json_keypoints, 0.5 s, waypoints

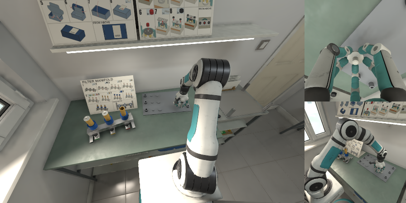R 584 -176 67, 0 0 -100, 97 -25 0, 35, tips 0 -24 147, 24 -8 146, 16 21 147, -15 21 147, -24 -8 147. Base. Camera 20 171 817, 65 -12 -75, -18 -98 0
{"arm": {"points": [583.2, -175.6, 186.8, 557.3, -169.2, 66.6, 610.2, -183.1, 66.9], "thumb": [0.0, -23.8, 147.2], "index": [23.6, -7.5, 146.2], "middle": [15.7, 20.7, 147.4], "ring": [-15.5, 21.2, 146.7], "little": [-23.6, -7.9, 147.1]}, "base": [0.0, 0.0, 0.000]}

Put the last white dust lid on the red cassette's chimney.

{"arm": {"points": [560.4, 5.1, 253.5, 541.0, 3.0, 133.4, 580.9, 5.3, 133.6], "thumb": [0.0, -17.5, 144.4], "index": [18.1, -5.8, 143.6], "middle": [10.0, 13.3, 143.6], "ring": [-10.6, 14.6, 143.7], "little": [-15.5, -5.2, 143.8]}}
